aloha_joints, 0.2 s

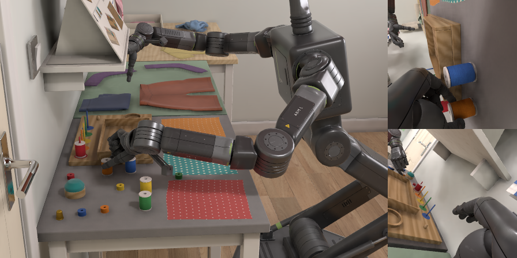R joints 79 54 -55 72 132 -57 -63, 641 -259 910, 27 50 -82, 39 72 57, 96, tips 15 -12 123, 21 106 124, 4 106 125, -13 107 122, -28 104 102. L joints 68 50 -45 72 113 -59 -124, 673 282 815, 77 -22 -60, 27 96 0, 13, tips 15 -28 124, 15 -68 125, 6 -44 70, -10 -40 62, -21 -39 56. Torso joints 156. Base. Camera 580 1683 1478, -9 -92 -38, -99 10 0
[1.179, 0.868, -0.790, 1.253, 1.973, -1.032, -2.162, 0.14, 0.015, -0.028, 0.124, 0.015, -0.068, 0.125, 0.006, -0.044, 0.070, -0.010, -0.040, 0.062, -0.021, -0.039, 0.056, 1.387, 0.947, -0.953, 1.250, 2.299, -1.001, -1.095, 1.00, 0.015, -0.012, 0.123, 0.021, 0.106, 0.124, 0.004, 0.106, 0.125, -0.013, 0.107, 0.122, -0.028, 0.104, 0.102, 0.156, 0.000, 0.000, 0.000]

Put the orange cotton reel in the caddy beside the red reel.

[1.179, 0.869, -0.790, 1.253, 1.973, -1.032, -2.162, 0.00, 0.015, -0.037, 0.122, 0.016, -0.058, 0.123, 0.006, -0.044, 0.065, -0.010, -0.041, 0.057, -0.021, -0.040, 0.053, 1.387, 0.948, -0.953, 1.251, 2.299, -1.001, -1.095, 1.00, 0.015, -0.012, 0.123, 0.021, 0.106, 0.124, 0.004, 0.106, 0.125, -0.013, 0.107, 0.122, -0.028, 0.104, 0.102, 0.156, 0.000, 0.000, 0.000]
